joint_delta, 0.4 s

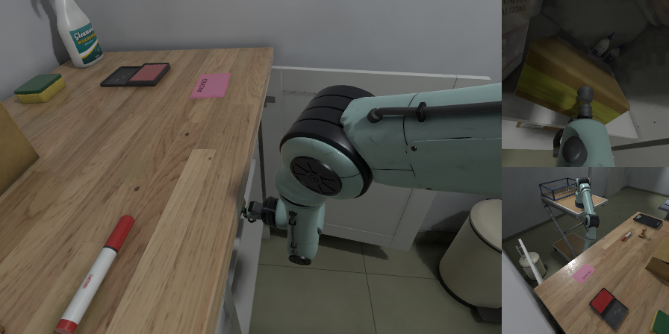R joints 33 107 -14 66 -21 -79 145, 786 -488 631, 97 -17 -18, 2 -65 76, 0. Camera 620 -4 1199, 15 -75 -65, -99 -14 -8

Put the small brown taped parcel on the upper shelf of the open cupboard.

R528538537405434565492500
